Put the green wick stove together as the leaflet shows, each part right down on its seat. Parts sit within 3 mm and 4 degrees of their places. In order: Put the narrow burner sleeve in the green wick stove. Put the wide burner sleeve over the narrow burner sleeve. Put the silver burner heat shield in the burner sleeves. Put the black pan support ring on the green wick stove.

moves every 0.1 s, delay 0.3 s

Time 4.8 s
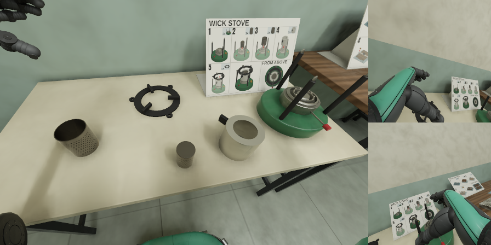C549 R613524293440543567552457574096t515488623i521606624m504606625r487607622l472604602e599577194 L445516311578545543530533411096t515512623i521394624m504394625r487393622l472396602e415585245 E491535

hold
R500497499 L500497499e497497498
R500491499e500499507 L500491498e493490493
R500484498501500500500e500495510 L500483498501500500500e491481488
R500478498e501488510 L500477498e491475485
R501474498e504482508 L500473498e491470487
R500473499e505480507 L500472499e492469489
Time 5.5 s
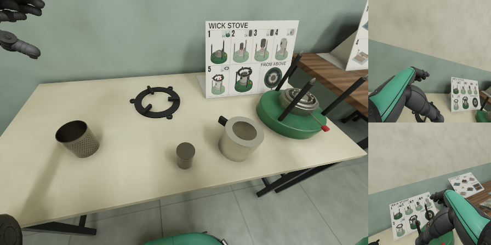C549 R612523293440543567552457574096t515488623i521606624m504606625r487607622l472604602e599579196 L445516311578545543530533411096t515512623i521394624m504394625r487393622l472396602e413586245 E491535

R500476500e502481504 L500476500500500500500e495472489
R500479500e501481503 L500479500e498475488
R500479500e500481502 L500480500e499476488
R500478500e501480503 L500478500e498474490
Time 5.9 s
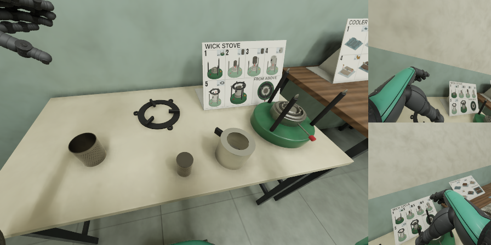C546 R612525298440543568552456574096t515488623i521606624m504606625r487607622l472604602e600584206 L444517316578544544530534411096t515512623i521394624m504394625r487393622l472396602e409586245 E491535

R500478500e501480502 L500478500e497474490
R500479500e500481502 L500480501e498475490
R500479501e500481502 L499481501e498476490
R500480501e500481503 L499481501e498476491
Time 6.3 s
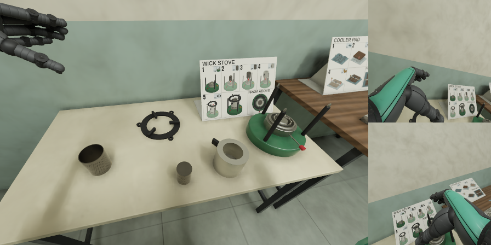C543 R611527304440543567552456574096t515488623i521606624m504606625r487607622l472604602e600588212 L443519321578544544530534411096t515512623i521394624m504394625r487393622l472396602e407586245 E491535

R500481501e500482503 L500481501e497475491
R500481501e499482504 L500481501e496475491
R500484501e497483503 L500484501499500500500e497477489
R500489501e495487503 L500490501e497482488
